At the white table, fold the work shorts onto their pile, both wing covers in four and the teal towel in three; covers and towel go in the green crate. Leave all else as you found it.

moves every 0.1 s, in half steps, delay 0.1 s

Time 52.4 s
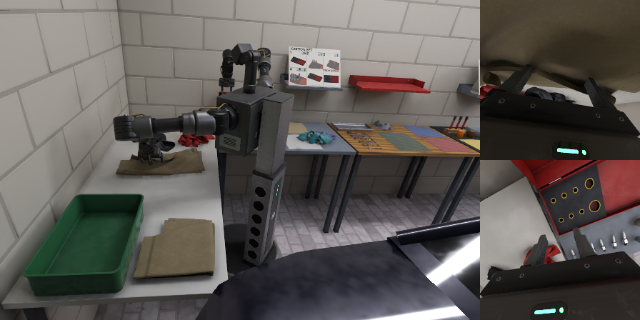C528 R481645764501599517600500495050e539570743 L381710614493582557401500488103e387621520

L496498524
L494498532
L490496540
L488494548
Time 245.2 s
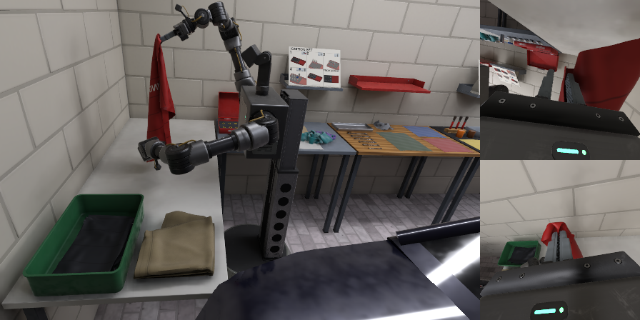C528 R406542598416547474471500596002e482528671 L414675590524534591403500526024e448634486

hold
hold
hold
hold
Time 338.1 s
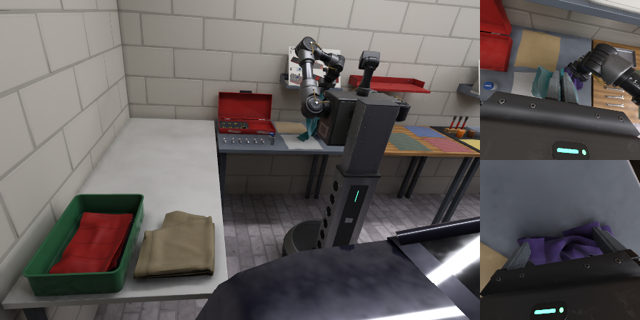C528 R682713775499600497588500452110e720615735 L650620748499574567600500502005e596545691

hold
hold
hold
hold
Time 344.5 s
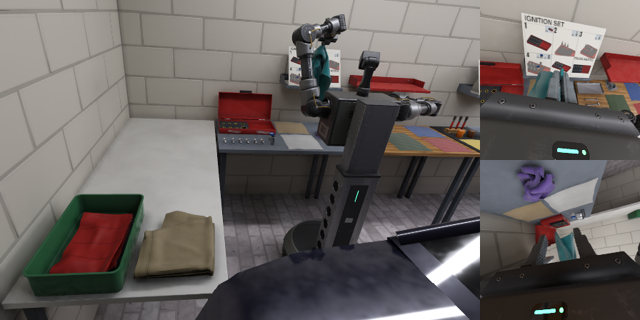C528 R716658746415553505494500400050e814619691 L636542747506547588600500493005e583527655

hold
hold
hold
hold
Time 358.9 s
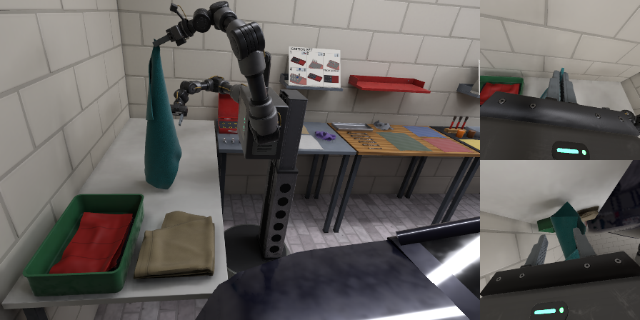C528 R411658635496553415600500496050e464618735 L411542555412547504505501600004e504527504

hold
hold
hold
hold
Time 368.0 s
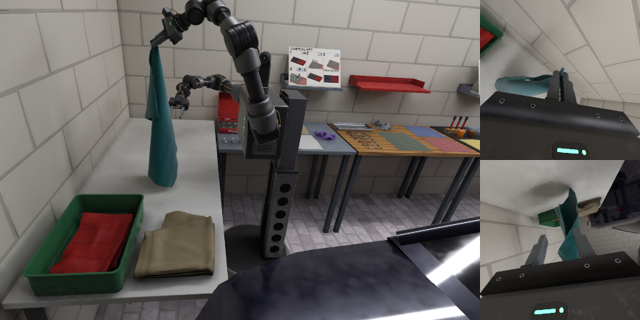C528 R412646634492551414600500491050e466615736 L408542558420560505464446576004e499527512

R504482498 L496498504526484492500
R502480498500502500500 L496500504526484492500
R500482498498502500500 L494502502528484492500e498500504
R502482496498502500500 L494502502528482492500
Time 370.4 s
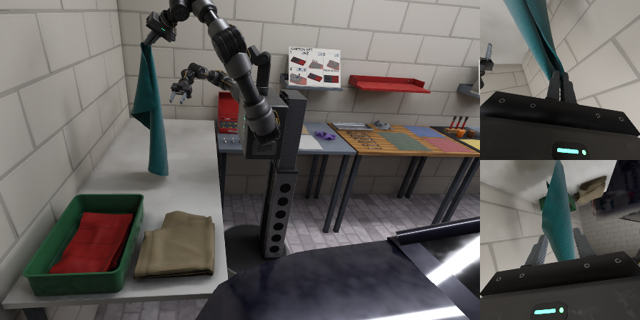C528 R415623631484546413598500482050e468609737 L401543562431566529430449450004e488532509

R504482496500502500500 L496500502526482492500
R502482496498502500500 L496500502526482492500
R502480498498502500500 L496500504528484492500
R502480498 L496500504528484492500
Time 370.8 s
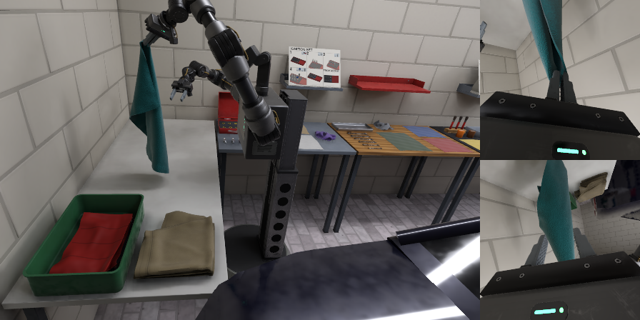C528 R416619630483545413598500481050e468608737 L400543563430564533435464432004e486534506

R502482496500502500500 L494498502528484492500
R502484496e502488502 L496500502526484492500
R502484498498502502500 L496500502522486494500
R502486500498502502500 L498500504520488494500
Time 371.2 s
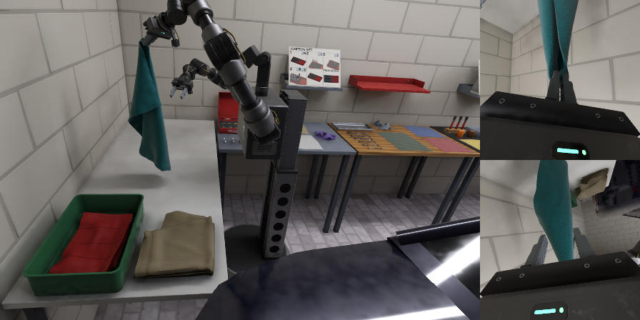C528 R416615630482545413598500479050e468606737 L399543563430561537443483420004e483537503

R502488500 L498498504518490494500
R502490498 L498500502514492496500
R502492498 L498498500512492498500
R502494498500502500500 L500500498510494498500
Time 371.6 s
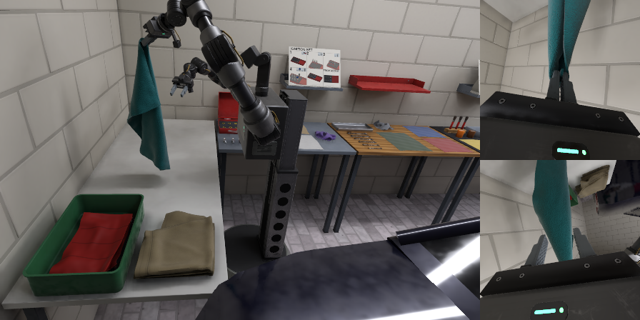C528 R416613630480544412598500478050e468605737 L398543564429558539449495414004e481539501

L500500500506496498500
R500498500 L500500502504498498500
R500498500 L500498502
hold
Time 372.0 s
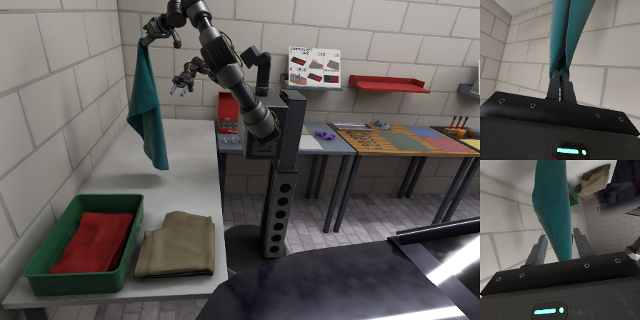C528 R416612629480544413597500477050e468605737 L398543564428557540451500413004e481540500

hold
hold
hold
L502500500
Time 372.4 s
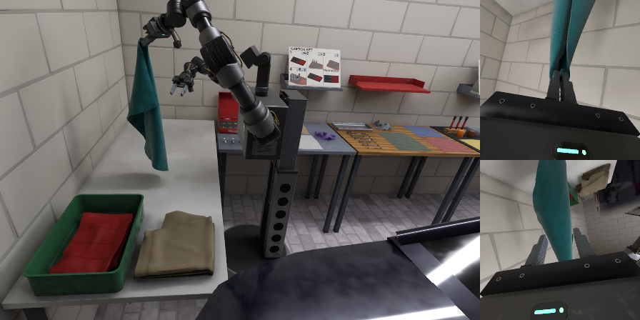C528 R416612629480544413597500477050e468605736 L398543564429557540451500413004e481540500

hold
L502498498
hold
hold
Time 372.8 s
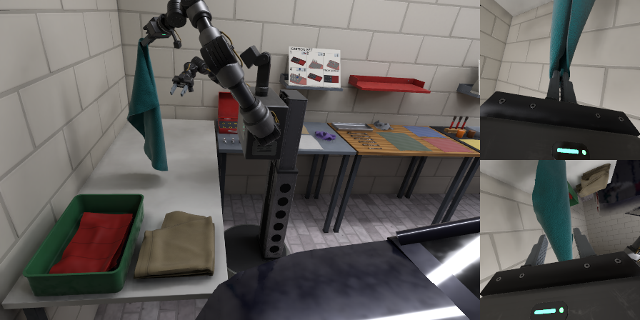C528 R416612629480544413597500478050e468605736 L398543564429557540451500413004e481540500

hold
hold
hold
hold
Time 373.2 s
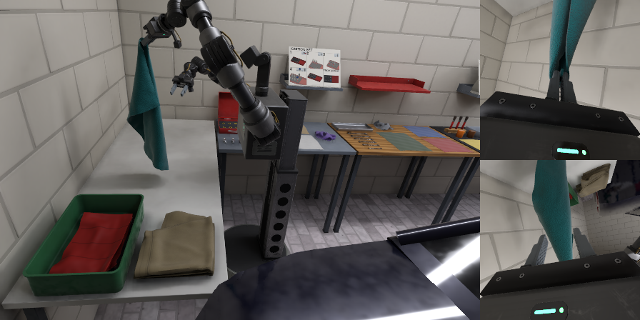C528 R416612629480544413597500478050e468605736 L398543564429557540451500413004e481540500

hold
hold
hold
hold
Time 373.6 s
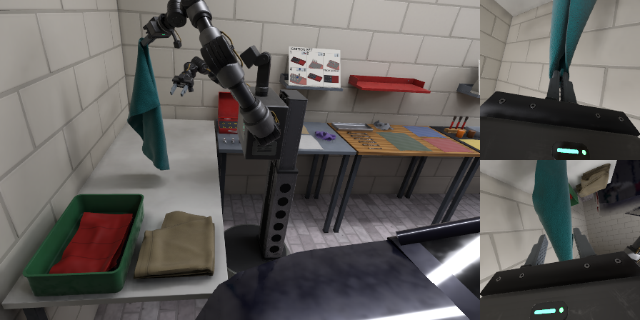C528 R416612629480544413597500478050e468605736 L398543564429557540451500413004e481540500

L500500500
hold
hold
hold
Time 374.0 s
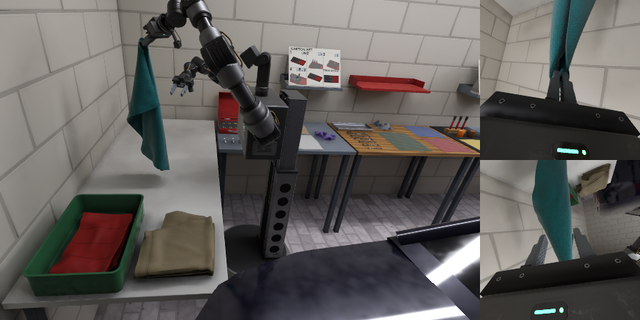C528 R416612629480544413597500477050e468605736 L398543564429557540451500413004e481540500

hold
hold
hold
hold
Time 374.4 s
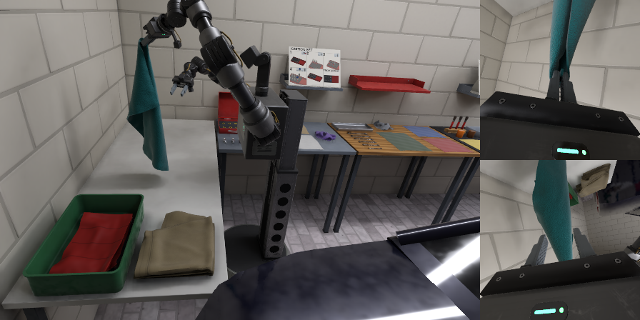C528 R416612629480544413597500478050e468605736 L398543564429557540451500413004e481540500

hold
hold
hold
hold
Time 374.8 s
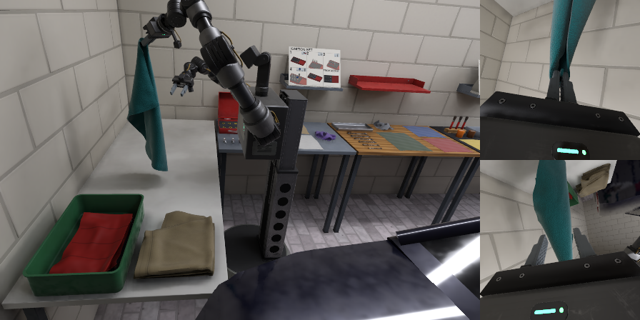C528 R416612629480544413597500477050e468605736 L398543564429557540451500413004e481540500

hold
R496510500500498500490
R492520502500496500500
R488532504500492500500
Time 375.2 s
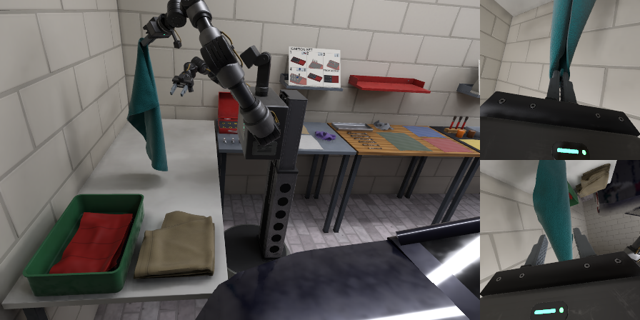C528 R416612629480544412598500478050e468605736 L398543564429557540451500413004e481540500

R482542504502490500500
R478554504502488500500
R474566504502488500500
R470572506502486500500
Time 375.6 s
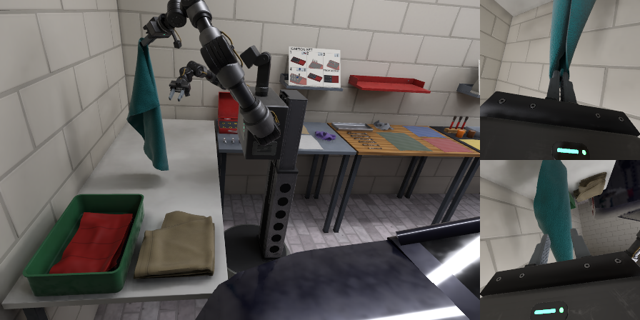C528 R412621630486545412599500485040e466608736 L398543564429557540451500413004e481540500

R468574508504486500500
R470576508504484500500
R470576506504484500500e468514478
R470576506502486500500e468512478
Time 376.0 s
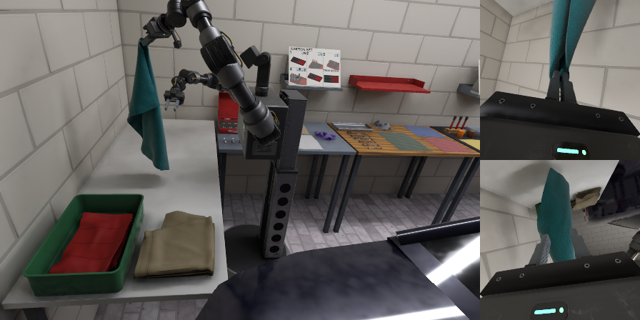C528 R406637632496547412600501496040e461613732 L398543564429557540451500413004e481540500

R470576506502486500500 Le506494498
R470574506504486500500
R472570506504486500500
R476556506502488500500e466502472
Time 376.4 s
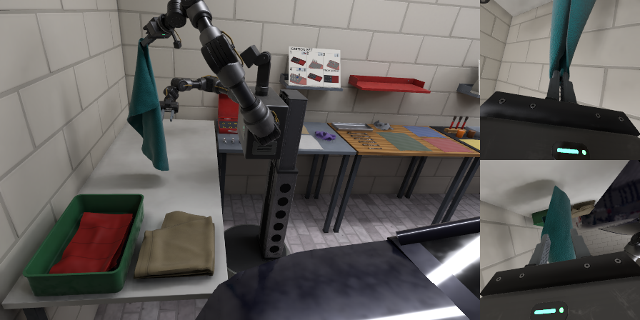C528 R399653633506548413600500507040e453617726 L398543564429557540451500413004e482539500

R482550504502490500500
R486536504502494500500
R490524502502496500500
R494512502
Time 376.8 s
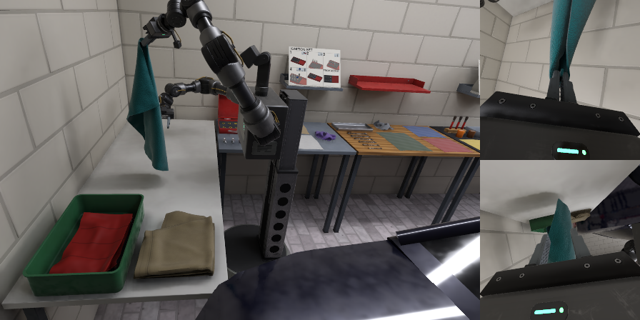C528 R395664634513549414599500515040e447618721 L398543564429557540451500413004e482539500

hold
hold
hold
hold
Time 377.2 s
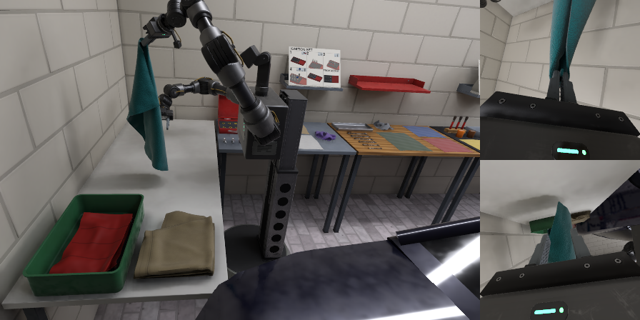C528 R394666634514549414599500516040e446618720 L398543564429557540451500413004e482539500

hold
hold
hold
hold
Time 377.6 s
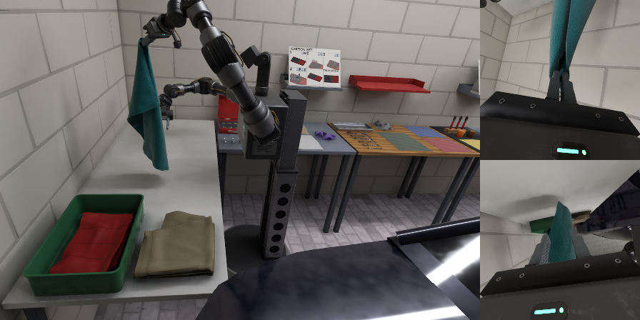C528 R394665634514550414599500516040e446618720 L398543564429557540451500413004e482539500

hold
hold
hold
L502498500500502500500
L502498500500504500500
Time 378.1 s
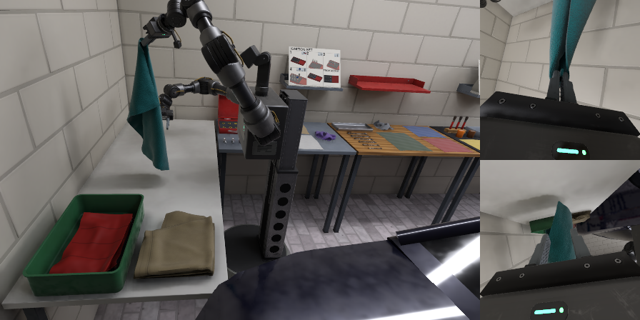C528 R394665634514550414599500516040e446618720 L398543564429557540451500413004e482539500

L502498500500506500500
L502500498502510500500
L502500498502512500500
L502500496500516500500
